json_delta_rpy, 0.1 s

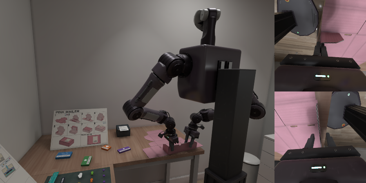R 239 -124 55, 6 19 -98, -99 9 -5, 40. L 252 23 45, 4 -18 -98, 99 -9 6, 2. Base. Camera -472 677 602, 88 -45 -15, -45 -89 2

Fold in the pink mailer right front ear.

{"right": {"position": {"x": 0.4, "y": -9.2, "z": -1.6}, "rotation": {"roll": 4.0, "pitch": -0.3, "yaw": 0.2}}, "left": {"grip": 0.00}}
